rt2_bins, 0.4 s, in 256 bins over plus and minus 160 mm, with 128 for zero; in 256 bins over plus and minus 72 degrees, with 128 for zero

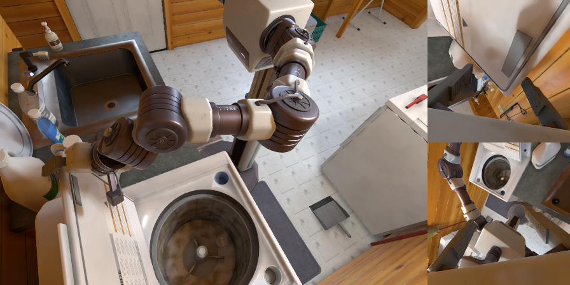R 313 34 1716, 4 42 -90, 64 -70 -30, 104. L 724 318 1347, 60 -38 -70, 76 0 65, 104. Camera 579 635 1834, -30 -46 -84, -90 43 9

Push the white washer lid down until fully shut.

0 128 127 128 128 128 128 0 128 127 128 128 128 128 0
